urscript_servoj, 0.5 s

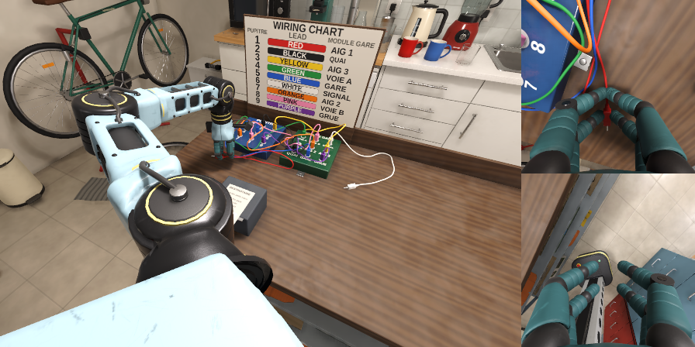R joints 116 72 -100 119 -76 99 -29, 396 -284 195, 0 0 -100, -23 -97 0, 25, tips 19 -20 131, 19 20 131, -19 20 131, -19 -20 131. L joints 87 113 -99 81 -87 78 -146, 227 685 35, -1 0 -100, -41 -91 0, 0, tips 19 2 130, 19 -8 131, -19 -12 131, -19 9 130. Torso joints 679. Base. Head 66 44. Camera 85 77 534, 29 66 -69, 92 -40 0
servoj([2.0218, 1.2554, -1.7439, 2.0790, -1.3244, 1.7259, -0.5097]) # right
rq_move(199) # right
set_thumb([0.019, -0.020, 0.131]) # right
set_index([0.019, 0.020, 0.131]) # right
set_middle([-0.019, 0.020, 0.131]) # right
set_ring([-0.019, -0.020, 0.131]) # right
servoj([1.5135, 1.9644, -1.7307, 1.4075, -1.5200, 1.3652, -2.5567]) # left
rq_move(255) # left
set_thumb([0.019, 0.002, 0.130]) # left
set_index([0.019, -0.008, 0.131]) # left
set_middle([-0.019, -0.012, 0.131]) # left
set_ring([-0.019, 0.009, 0.130]) # left
set_torso([0.679])
set_base([0.000, 0.000, 0.0000])
set_head([1.1560, 0.7596])

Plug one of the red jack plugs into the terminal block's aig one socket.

servoj([2.0222, 1.2539, -1.7435, 2.0769, -1.3236, 1.7264, -0.5103]) # right
set_thumb([0.019, -0.021, 0.131]) # right
set_index([0.019, 0.021, 0.130]) # right
set_middle([-0.019, 0.021, 0.131]) # right
set_ring([-0.019, -0.021, 0.131]) # right
servoj([1.6069, 2.0727, -1.5049, 1.6652, -1.4693, 1.4107, -2.0057]) # left
set_thumb([0.019, -0.021, 0.115]) # left
set_index([0.019, 0.028, 0.105]) # left
set_middle([-0.019, 0.024, 0.107]) # left
set_ring([-0.019, -0.024, 0.107]) # left
set_base([0.000, 0.000, -0.0001])
set_head([1.1540, 0.7599])
